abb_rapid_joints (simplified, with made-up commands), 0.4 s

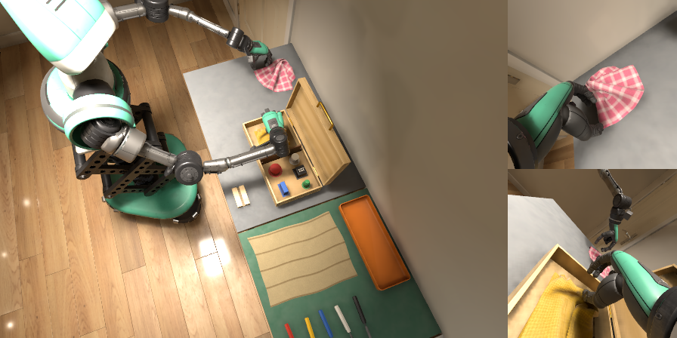R joints 53 29 -20 54 95 -85 -96, 607 -217 66, 22 37 -90, -2 92 38, 34, tips 15 22 124, 24 71 125, 6 71 125, -10 41 66, -21 39 59. L joints 84 21 -86 67 45 -63 63, 677 77 63, 1 0 -100, -99 -12 -1, 44, tips 15 -17 124, 24 -76 125, 6 -76 125, -10 -41 65, -21 -39 60. Torso joints 231. Base. Camera 311 -826 1230, 13 35 -93, 94 -34 0
T_ROB_R: MoveAbsJ [52.8,29.4,-19.9,54.3,94.7,-85.0,-95.9], v10, fine, tool0;
T_ROB_R: g_MoveTo 33.9;
T_ROB_R: Set_thumb [15.1,22.1,124.0];
T_ROB_R: Set_index [23.8,71.2,125.4];
T_ROB_R: Set_middle [5.9,71.0,125.0];
T_ROB_R: Set_ring [-10.4,40.7,65.8];
T_ROB_R: Set_little [-21.4,39.0,59.4];
T_ROB_L: MoveAbsJ [83.6,20.5,-85.8,67.0,45.0,-63.4,63.1], v10, fine, tool0;
T_ROB_L: g_MoveTo 44.1;
T_ROB_L: Set_thumb [14.7,-17.1,124.2];
T_ROB_L: Set_index [23.6,-76.2,125.3];
T_ROB_L: Set_middle [6.1,-76.2,125.1];
T_ROB_L: Set_ring [-9.7,-40.7,65.4];
T_ROB_L: Set_little [-21.1,-39.0,59.6];
Set_torso [230.6];
Set_base [0.0,0.0,0.0];

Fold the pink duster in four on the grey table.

T_ROB_R: MoveAbsJ [54.1,30.9,-19.1,58.9,95.1,-86.8,-90.6], v150, fine, tool0;
T_ROB_R: g_MoveTo 33.7;
T_ROB_R: Set_thumb [15.3,22.0,123.9];
T_ROB_R: Set_index [23.8,71.3,125.4];
T_ROB_R: Set_middle [5.8,71.1,124.9];
T_ROB_R: Set_ring [-10.5,40.7,66.0];
T_ROB_R: Set_little [-20.8,39.1,59.1];
T_ROB_L: MoveAbsJ [83.6,20.5,-85.8,66.9,45.0,-63.4,63.1], v10, fine, tool0;
T_ROB_L: Set_thumb [14.8,-16.9,124.2];
T_ROB_L: Set_index [23.5,-76.0,125.1];
T_ROB_L: Set_ring [-9.7,-40.7,65.2];
T_ROB_L: Set_little [-20.5,-38.7,59.6];
